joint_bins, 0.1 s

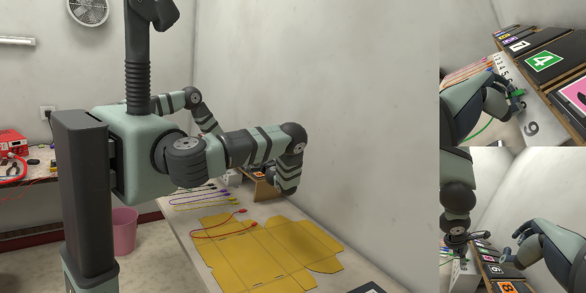R joints 104 19 16 89 -71 12 -55, 562 -3 216, 24 83 -50, 54 31 78, 13, tips 14 21 91, 14 58 91, 5 36 62, -8 34 56. L joints 108 -6 14 82 45 7 86, 625 222 59, 48 -12 -87, -23 -97 0, 1, tips 15 -31 90, 17 -52 91, 6 -38 52, -9 -36 47. Torso joints 747. Base. Camera -311 -718 647, 65 68 -33, 74 -67 8

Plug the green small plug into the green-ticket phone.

128 128 128 128 128 128 128 42 128 128 128 128 128 128 128 128 128 128 128 128 128 128 128 129 128 128 128 1 128 132 130 128 124 130 128 128 128 128 128 128 128 128 128 128
